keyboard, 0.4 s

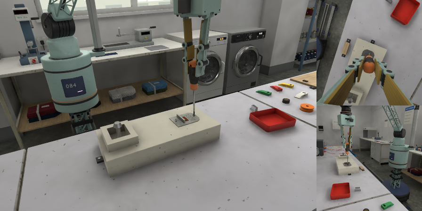R 111 209 685, 0 100 0, 62 0 -78, 31. Camera 461, -2 45 89, 100 5 0

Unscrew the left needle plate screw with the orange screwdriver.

> a1 w1 e35 x30
